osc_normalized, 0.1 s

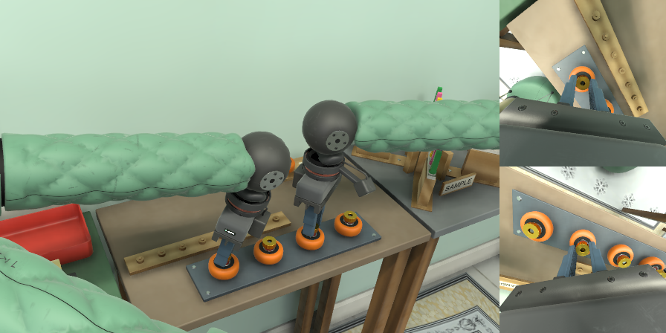R 595 155 59, 0 0 -100, -83 55 0, 24. L 528 321 58, 9 22 -97, 92 -39 0, 24. Camera -78 365 667, 81 -10 -57, -9 -99 6

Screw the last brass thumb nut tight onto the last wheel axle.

[0.000, 0.000, 0.000, 0.000, 0.000, 0.000, 0.82, 0.000, 0.000, 0.000, 0.000, 0.000, 0.000, 0.29]
